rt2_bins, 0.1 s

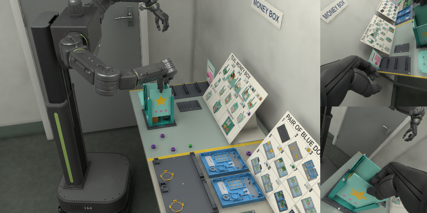R 451 -160 212, -3 4 -100, -19 98 5, 0, tips 13 32 104, 20 42 106, 4 43 104, -9 36 47, -18 35 43. L 432 328 314, 0 0 -100, -88 48 0, 15, tips 13 -25 104, 20 -53 106, 5 -53 105, -8 -34 56, -18 -33 50. Base. Camera 538 -1541 1092, -5 82 -58, 100 5 -2

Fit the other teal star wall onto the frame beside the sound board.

0 128 128 121 128 128 128 255 128 128 128 128 128 128 128 128 128 128 128 128 128 128 128 128 128 128 128 128 128 207 128 128 128 128 128 128 128 128 128 128 128 128 128 128 128 128 128 128
